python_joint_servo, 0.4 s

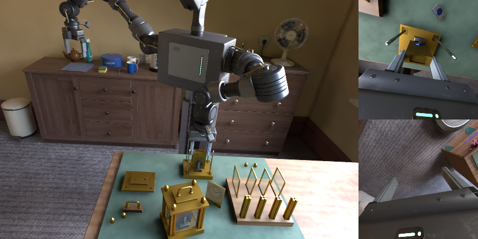R joints 4 131 -3 112 -74 38 115, 334 -554 406, 0 0 -100, 0 100 0, 110. L joints 101 31 -119 133 -66 -9 37, 383 222 123, 0 0 -100, 50 -87 0, 60. Torso joints 753. Base. Camera 1179 514 765, -77 -39 -50, -49 87 7
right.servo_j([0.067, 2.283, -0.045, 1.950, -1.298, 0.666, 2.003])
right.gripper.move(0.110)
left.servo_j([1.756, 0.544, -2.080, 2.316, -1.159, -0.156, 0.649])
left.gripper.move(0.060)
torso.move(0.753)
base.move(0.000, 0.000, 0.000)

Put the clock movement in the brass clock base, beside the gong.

left.servo_j([1.736, 0.542, -2.086, 2.306, -1.156, -0.176, 0.641])
left.gripper.move(0.050)
